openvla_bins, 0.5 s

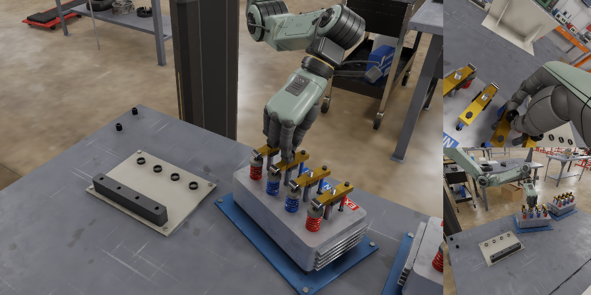R 141 8 820, -2 81 59, -77 36 -52, 0, tips 10 44 149, 29 69 150, 9 54 84, -13 51 74. Base. Camera 703, -1 -79 -61

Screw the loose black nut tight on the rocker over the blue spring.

128 128 128 128 128 128 0 133 127 127 125 129 127 128 128 128 128 128 128 128 128 128
